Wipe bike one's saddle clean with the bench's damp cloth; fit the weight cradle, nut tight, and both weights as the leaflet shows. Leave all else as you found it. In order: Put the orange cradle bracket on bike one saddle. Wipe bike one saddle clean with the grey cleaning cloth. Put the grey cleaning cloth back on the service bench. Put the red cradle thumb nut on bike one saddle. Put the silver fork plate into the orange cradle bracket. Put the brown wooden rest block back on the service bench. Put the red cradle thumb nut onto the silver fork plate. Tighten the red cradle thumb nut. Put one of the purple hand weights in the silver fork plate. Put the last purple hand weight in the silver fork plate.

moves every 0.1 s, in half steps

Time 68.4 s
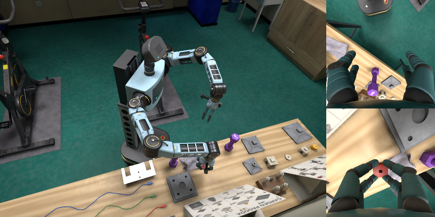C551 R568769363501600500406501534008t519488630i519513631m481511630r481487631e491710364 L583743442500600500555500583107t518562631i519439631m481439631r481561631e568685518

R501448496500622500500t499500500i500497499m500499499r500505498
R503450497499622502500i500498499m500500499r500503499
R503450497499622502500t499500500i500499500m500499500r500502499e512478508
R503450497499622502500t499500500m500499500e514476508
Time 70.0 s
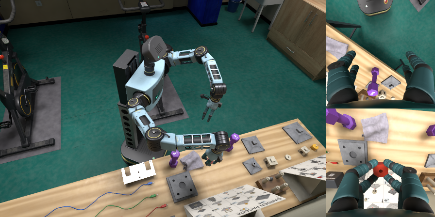C551 R570741359500600500593500536011t519487631i519514631m481514631r481487631e495698367 L583743442500600500555500583107t518562631i519439631m481439631r481561631e568685518

hold
hold
hold
B499498497
B496494488
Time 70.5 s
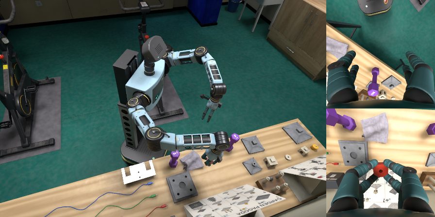C551 R570741359500600500594500535011t519487631i519514631m481514631r481487631e494698367 L583743442500600500556500583107t518562631i519439631m481439631r481561631e568685517

B491487476
B485479463
B480472451
B476467440
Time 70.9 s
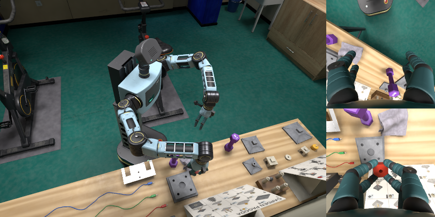C551 R549741345499600500597501525011t519487631i519514631m481514631r481487631e474698361 L571743427500600500563500577107t518562631i519439631m481439631r481561631e563685503

B473463432
B470460426
B468458422
B468457419
